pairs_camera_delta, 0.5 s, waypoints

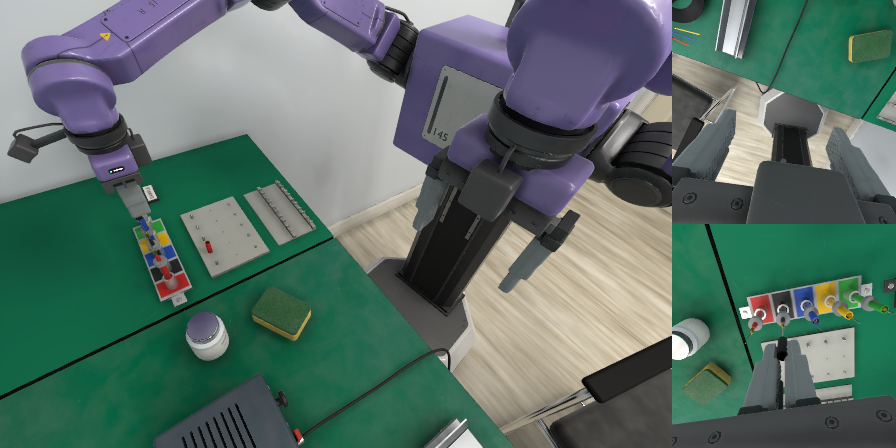R -326 -31 548, -7 67 74, -57 -64 52, 10. L 135 21 345, -7 67 74, -70 -57 44, 94. Base. Camera 600, 7 -67 -74

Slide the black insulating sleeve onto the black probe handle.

R: position x=-2 y=+11 z=+12 rotation rx=+0.0 ry=+0.0 rz=+0.1 grip=-1 | L: position x=+0 y=+0 z=+0 | base forward=+0 left=+0 turn_left=+0.0
